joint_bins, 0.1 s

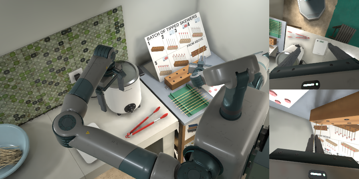R joints -2 63 -33 97 -19 -90 117, 446 -760 121, 28 -93 -26, 96 29 0, 7. L joints 97 11 -84 92 -82 97 -98, 577 -38 411, 0 0 -100, 0 100 0, 128. Torso joints 813. Base. Camera -92 690 1518, 41 -54 -74, -85 -53 -8

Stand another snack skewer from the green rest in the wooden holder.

127 128 130 134 133 124 128 17 128 128 128 128 128 128 128 255 128 128 128 128
